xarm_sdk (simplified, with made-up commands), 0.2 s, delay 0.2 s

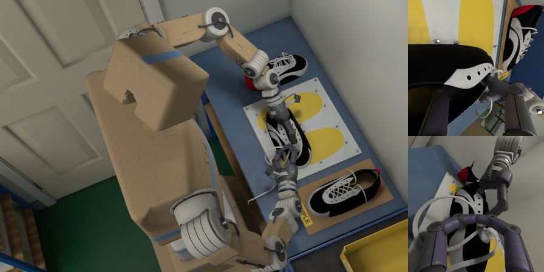R 378 22 59, 38 92 -12, 65 -17 74, 0, tips 0 -7 130, 0 4 131. L 411 42 44, 7 -70 -71, 9 -71 70, 19, tips 0 19 146, 0 -18 147. Base. Camera 51 -580 1660, 5 43 -90, 92 -37 -12
right.set_servo_cartesian([377.9, 22.3, 59.0, 99.5, -41.5, 151.4])
right.set_gripper_position(0)
right.move_thumb(0.0, -7.1, 130.5)
right.move_index(0.0, 4.5, 130.7)
left.set_servo_cartesian([410.9, 41.9, 43.9, 135.3, 0.6, 6.4])
left.set_gripper_position(131)
left.move_thumb(0.0, 18.5, 146.0)
left.move_index(0.0, -17.5, 146.7)
base.move(0.0, 0.0, 0.0)

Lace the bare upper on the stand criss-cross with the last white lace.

right.set_servo_cartesian([377.9, 22.1, 59.0, 99.4, -41.5, 151.4])
right.set_gripper_position(1)
right.move_thumb(0.0, -1.3, 126.4)
right.move_index(0.0, -4.6, 125.3)
left.set_servo_cartesian([410.7, 36.3, 41.9, 135.0, 1.6, 6.3])
left.set_gripper_position(132)
left.move_index(0.0, -17.6, 146.3)
base.move(0.1, 0.0, 0.0)
